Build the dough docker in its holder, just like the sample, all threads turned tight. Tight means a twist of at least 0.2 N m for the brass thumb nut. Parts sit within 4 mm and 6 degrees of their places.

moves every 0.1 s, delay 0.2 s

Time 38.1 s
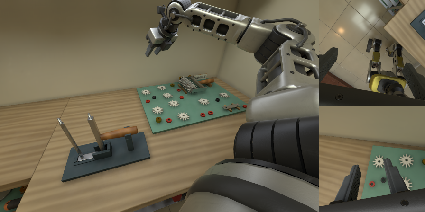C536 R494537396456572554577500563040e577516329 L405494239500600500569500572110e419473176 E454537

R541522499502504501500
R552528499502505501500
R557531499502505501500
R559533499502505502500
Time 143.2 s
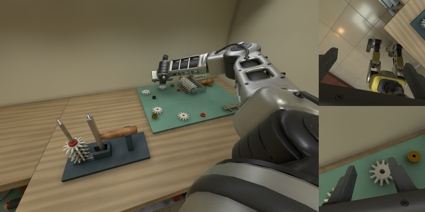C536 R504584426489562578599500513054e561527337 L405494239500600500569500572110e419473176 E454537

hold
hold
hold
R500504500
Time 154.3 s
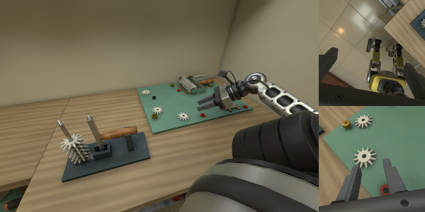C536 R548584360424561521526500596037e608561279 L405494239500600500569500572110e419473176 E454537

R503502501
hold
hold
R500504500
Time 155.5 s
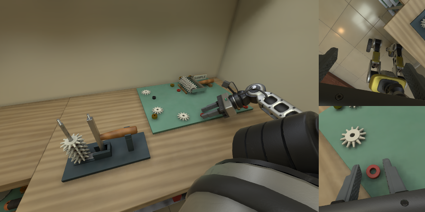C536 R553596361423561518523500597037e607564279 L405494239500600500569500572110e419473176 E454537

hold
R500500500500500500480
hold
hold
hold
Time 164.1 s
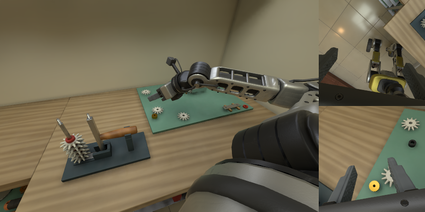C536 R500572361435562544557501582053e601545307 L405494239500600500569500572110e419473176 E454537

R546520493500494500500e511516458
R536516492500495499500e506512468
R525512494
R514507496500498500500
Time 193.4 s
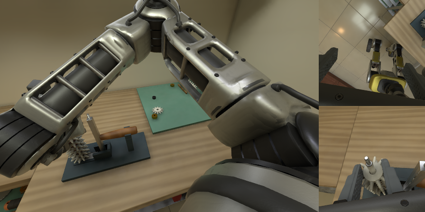C536 R438564306458562566584500554032e502504323 L405494239500600500569500572110e419473176 E454537

hold
R500497500
R500491500
R500480501
R501466502
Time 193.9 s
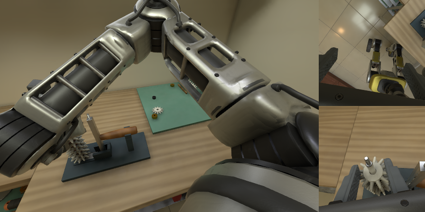C536 R438564306458562566584500554041e502504323 L405494239500600500569500572110e419473176 E454537

R505462511500503500496
R512471528500508500500
R520486543500513500500e529496512
R528498553500516500500e532502514
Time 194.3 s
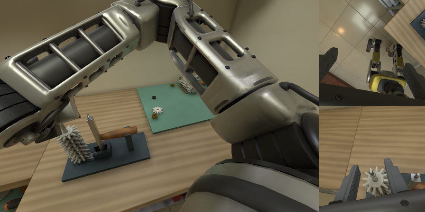C536 R439552308459562567585500552037e508499324 L405494239500600500569500572110e419473176 E454537

R534503555501517500500e535506516
R539506554501517500500e536509516
R544508550500517500500e538510514
R548510546500517500500e539512511
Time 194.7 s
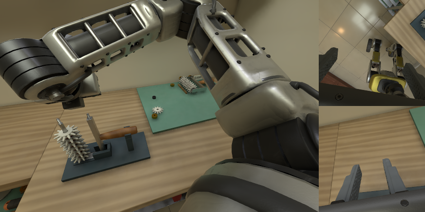C536 R450549329474562574594500533037e521499329 L405494239500600500569500572110e419473176 E454537

R551510542500517500500e540514509
R553510539500517500500e541514506
R556511535500516500500e544516504
R558512531501515500500e545518501
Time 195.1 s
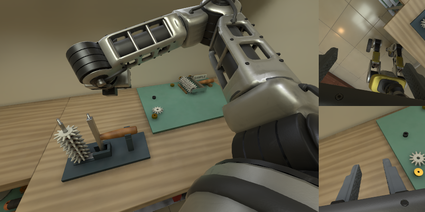C536 R469553349493562578600500509037e538504335 L405494239500600500569500572110e419473176 E454537

R560513528500517499500e542517498
R561513524500520499500e537517496
R562513521500523500500e534518494
R563513519500524500500
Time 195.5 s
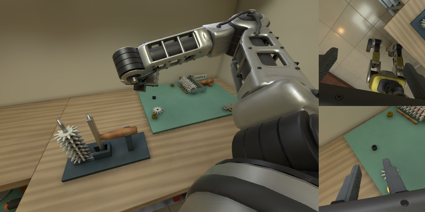C536 R494558363512562578599500485037e557511335 L405494239500600500569500572110e419473176 E454537

R564514517500524500500
R564514514501524499500
R565515512500524499500
R565515510500523500500
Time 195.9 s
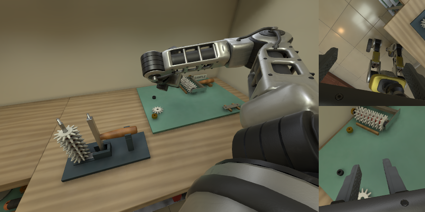C536 R521563372537562569588500453037e572520332 L405494239500600500569500572110e419473176 E454537

R565515508500522500500
R564515506500522499500
R564514505500521499500
R564514504501520500500e521514481
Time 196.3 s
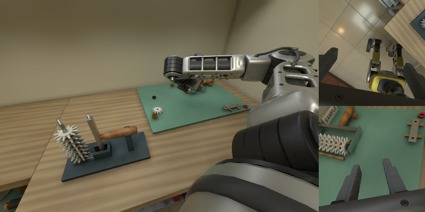C536 R548570376558562553568500426037e585530325 L405494239500600500569500572110e419473176 E454537

R564515503501520500500e519509482
R564515501500520499500e515505484
R563515501500519499500e513502486
R561514500500518500500e510501488
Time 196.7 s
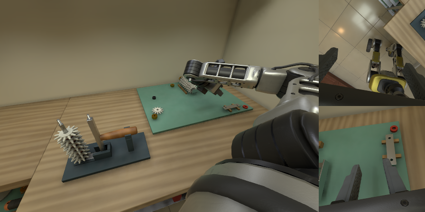C536 R576577378571562533542500409037e594537317 L405495239500600500569500572110e419473176 E454537

R556513499500516500500e507503491
R545511499501513500500
R535509500501510500500
R529508499500508500500
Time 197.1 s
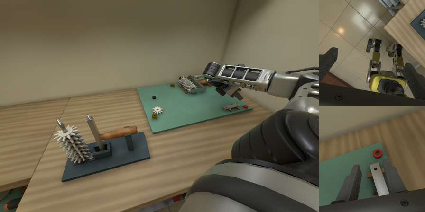C536 R602582378578562512516499401037e599538312 L405494239500600500569500572110e419473176 E454537

R521505499500506500500
R510503500
hold
hold
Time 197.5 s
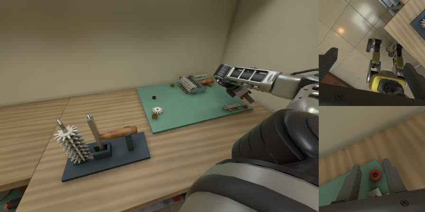C536 R615586377579562502503500400037e599538311 L405494239500600500569500572110e419473176 E454537

hold
hold
R500504500
R500509500
R500516500
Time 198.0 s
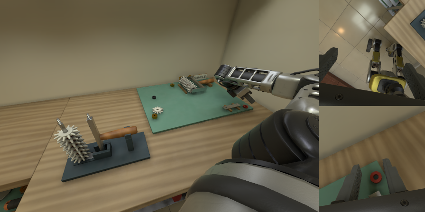C536 R616586378579562502503500400037e599538311 L405494239500600500569500572110e419473176 E454537

R500520500
R501518500
R500513500
R500507500
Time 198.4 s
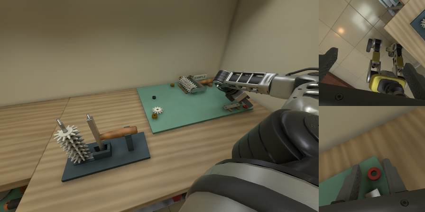C536 R616593377579561502503500400037e598537312 L405494239500600500569500572110e419473176 E454537

R500503500
R500501500
hold
hold
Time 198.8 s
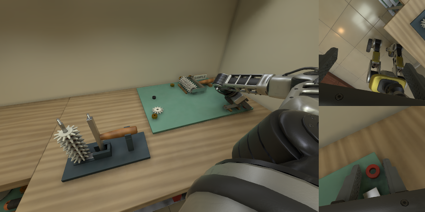C536 R616596378579562502503500400037e598537313 L405494239500600500569500572110e419473176 E454537

R500500500500500500480
hold
hold
hold
hold
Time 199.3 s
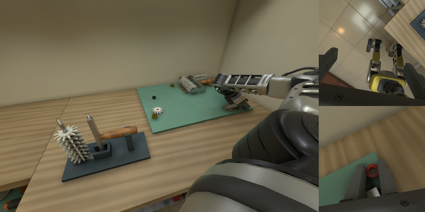C536 R616596378579562502503500400022e598537313 L405494239500600500569500572110e419473176 E454537

R500500500500500500494
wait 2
R499493500
R497485502500499500500
R488478508500495500500
R477476514500491500500
R460477520500485500500
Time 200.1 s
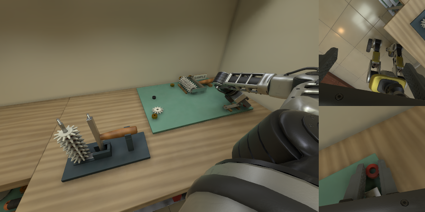C536 R615593378579562503503500400022e598537313 L405494239500600500569500572110e419473176 E454537

R446480522500480499500
R438481516500479499500
R436481508500480500500
R435481499500481501500
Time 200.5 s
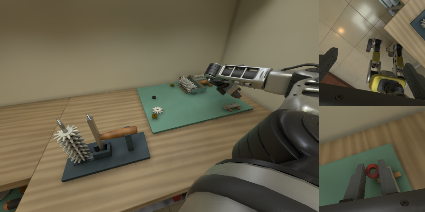C536 R599583385577562519524500403022e596536315 L405494239500600500569500572110e419473176 E454537

R435482492500481500500
R436483485500483500500
R437483481499484500500
R439484478499483500500
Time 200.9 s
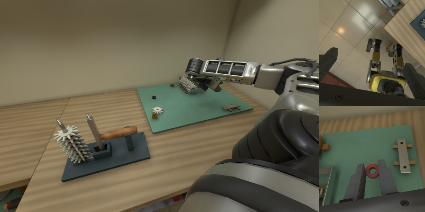C536 R572575386568561540551500414022e592534320 L405494239500600500569500572110e419473176 E454537

R439484475500481500500
R439485472500479500500e480490514
R439485470499477500500e477486514
R440486468499477500500e473480515
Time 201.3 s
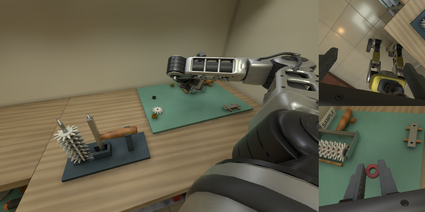C536 R545568376555561557572500430022e585532326 L405494239500600500569500572110e419473176 E454537

R441486467500478500500e468477515
R442485465500478500500e462475514
R442486463499479500500e458473513
R442487462499480501500e452462507
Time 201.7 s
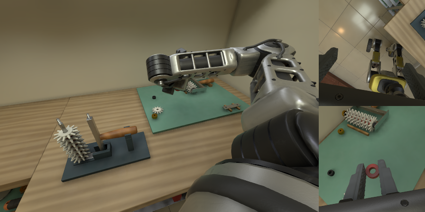C536 R520561363534561572591500458022e573524332 L405494238500600500569500572110e419473177 E454537

R443487461499480501500e451453499
R444486460499481500500e449449491
R445486459499482500500e448453484
R445487458499482501500e449461480
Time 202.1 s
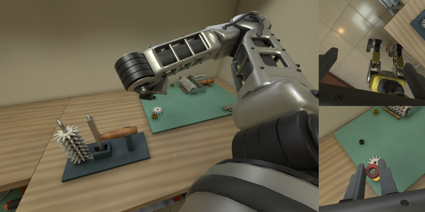C536 R496556346510561578599500487022e553509335 L405494239500600500569500572110e419473176 E454537

R446487457500482501500e452472480
R446487456500483500500e454481481
R446487455499483500500e456487480
R447488456499483501500e459490479
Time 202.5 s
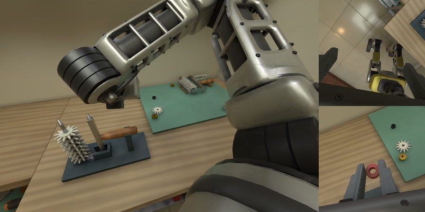C536 R473550328490561579599500513022e532492328 L405494239500600500569500572110e419473176 E454537

R450489457499484501500e462492478
R457495462500486500500
R466502469500489500500
R479509482499493501500
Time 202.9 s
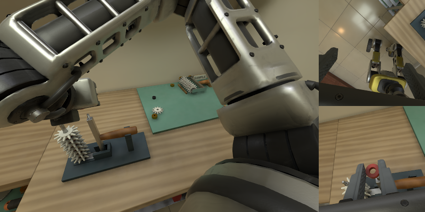C536 R451545309472561574593500536022e514487318 L405494239500600500569500572110e419473176 E454537

R491512493
R498509499
hold
hold
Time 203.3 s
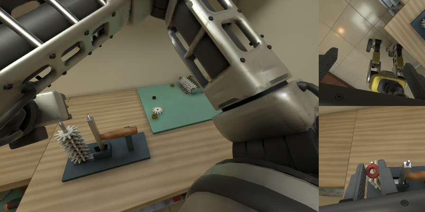C536 R441548301463562570589500547022e505489314 L405494239500600500569500572110e419473176 E454537

R500500500
R499500501
R497500505
R496501509
R494502511
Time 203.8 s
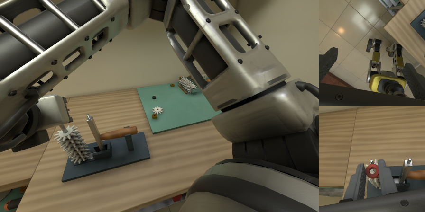C536 R441549301463562570589500546022e504489314 L405494239500600500569500572110e419473176 E454537

R494503511
R495503509
R497503506
R499506502
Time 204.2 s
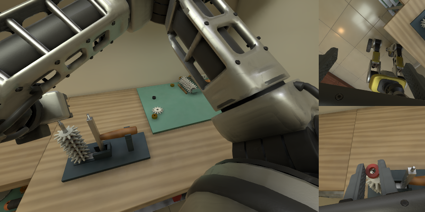C536 R439549305464562570589500546022e505491316 L405494239500600500569500572110e419473176 E454537

R500510500
R500513500
R500516500
R500519500e491507497
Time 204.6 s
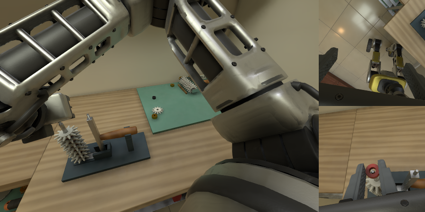C536 R438552306463562570589500546022e504492317 L405494239500600500569500572110e419473176 E454537

R500522500
R500518500
R500511500
R500505500
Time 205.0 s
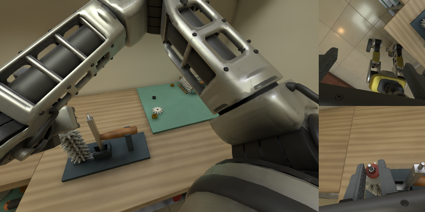C536 R438560306463562570589500546022e501495317 L405494239500600500569500572110e419473176 E454537

hold
hold
hold
R500500500501500500510
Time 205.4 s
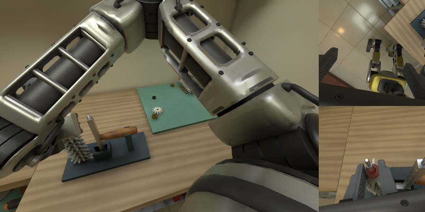C536 R438563306463562570589500546022e500497317 L405494239500600500569500572110e419473176 E454537

hold
hold
hold
R500496500
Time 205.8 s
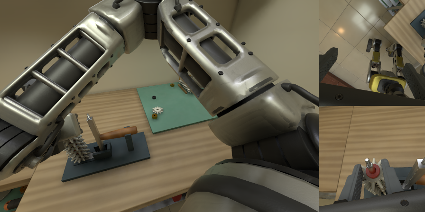C536 R438563306463561570589500546032e500497317 L405494239500600500569500572110e419473176 E454537

R500489500
R502477501
R504463504
R513465514500497500513
R526483529499490500500e557495525
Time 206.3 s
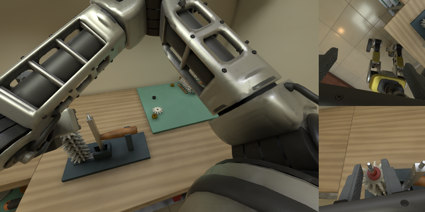C536 R438558306463561570589500546032e502494317 L405494239500600500569500572110e419473176 E454537

R537502540499485500500e574509534
R542513544500485500500e583523534
R542520544500486500500e586535526
R542524543500487500500e590544515
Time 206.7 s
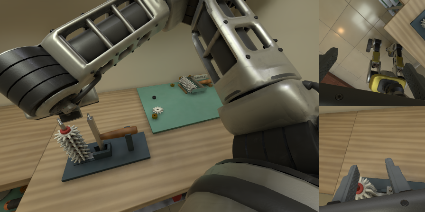C536 R448550317455562565582500557045e524492326 L405494239500600500569500572110e419473176 E454537

R541525542500486500500e592552502
R539525539500484500500e587557487
R537526537500483500500e580561475
R536527536500483500500e565561467
